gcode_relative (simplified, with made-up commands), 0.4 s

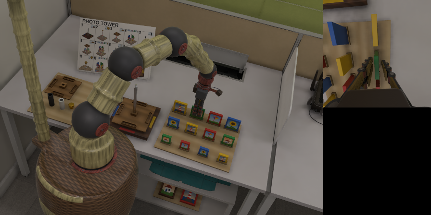R 692 -122 68, -1 -1 -100, 97 25 -1, 29. Base. Camera -556 -586 1454, 60 33 -73, 56 -82 9

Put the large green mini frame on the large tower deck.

G91 G1 X-0.4 Y0.3 Z-0.3 A0.2 B-0.1 C0.0 S0.4
